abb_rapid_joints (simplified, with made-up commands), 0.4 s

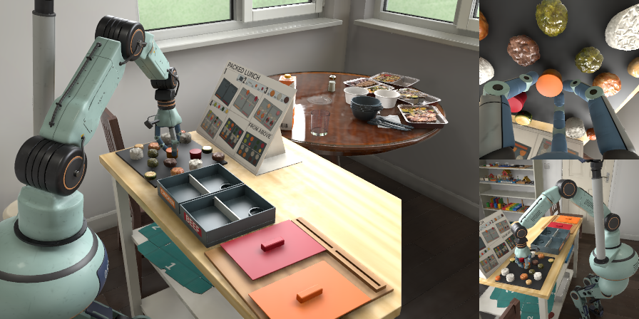R joints -61 41 85 -14 52 -32, 254 494 36, 1 -5 -100, -20 98 -5, 33, tips 0 -45 147, 12 7 148, -12 7 147. Torso joints 205. Base. Camera 196 -1033 752, 18 88 -45, 98 -20 0
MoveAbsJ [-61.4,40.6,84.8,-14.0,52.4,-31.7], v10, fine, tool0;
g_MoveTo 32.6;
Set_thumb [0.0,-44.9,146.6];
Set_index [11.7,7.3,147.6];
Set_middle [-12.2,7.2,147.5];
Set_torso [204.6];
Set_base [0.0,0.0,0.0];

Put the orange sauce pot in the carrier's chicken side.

MoveAbsJ [-61.4,40.8,84.8,-14.0,52.3,-31.7], v10, fine, tool0;
g_MoveTo 15.0;
Set_thumb [0.0,-34.7,145.7];
Set_index [7.9,1.9,145.4];
Set_middle [-5.9,2.0,144.0];
Set_base [-0.1,-0.1,0.0];
